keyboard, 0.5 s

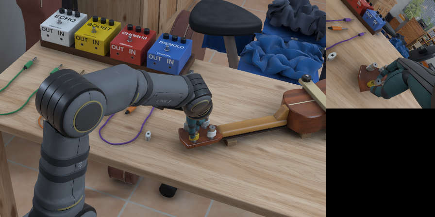R 119 802 914, -1 100 -2, 39 2 92, 10, tips 13 24 104, 13 56 105, 5 36 62. Base. Camera 878, 3 63 78, 100 -5 0

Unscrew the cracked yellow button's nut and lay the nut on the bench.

> e39
